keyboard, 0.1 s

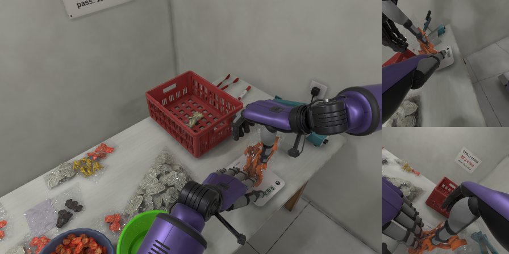R 177 738 648, -22 96 16, -64 -27 72, 105, tips 23 -13 217, 36 118 219, 7 118 219, -22 114 212, -48 117 191. L 97 902 430, -1 100 -2, -58 -2 -81, 52, tips 97 -182 130, 48 -252 168, 7 -268 179, -31 -254 170, -69 -211 154. Camera 937, -3 71 71, 100 4 0

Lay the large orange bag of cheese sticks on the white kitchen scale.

R> z4 L> x20 index 0 1 0
